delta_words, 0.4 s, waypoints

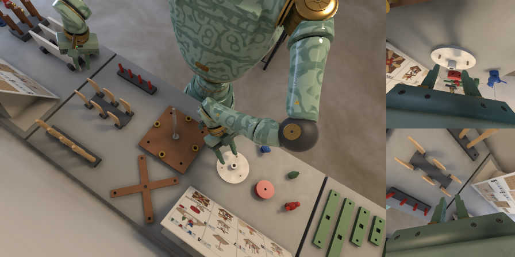R -360 603 495, -26 96 -11, -90 -28 -33, 22. L 172 776 221, 41 71 -57, 81 1 59, 52. Base. Camera 832, 4 92 40, 100 -5 0

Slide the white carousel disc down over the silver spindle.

R right 0 L right 25 down 32 near 27 tipright 1 B500500500
